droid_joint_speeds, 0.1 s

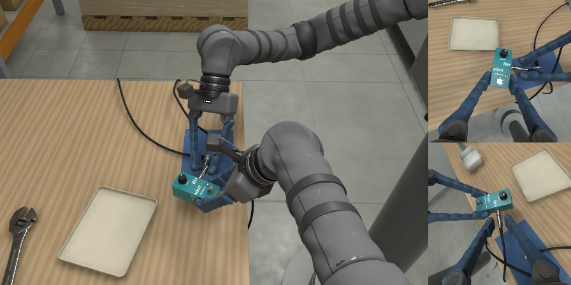R joints 47 17 -46 95 -141 95 -39, 550 60 102, 8 65 -76, 91 -36 -21, 25. L joints 87 49 -102 125 -152 74 46, 533 132 102, 52 -21 -83, -38 -93 0, 41. Camera 499 577 758, 4 -67 -74, -100 -6 0

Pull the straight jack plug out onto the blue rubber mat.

[0.00, -0.01, -0.01, -0.02, 0.00, -0.01, -0.01, 0.80, 0.00, 0.00, 0.00, 0.00, 0.00, 0.00, 0.00, 0.77]
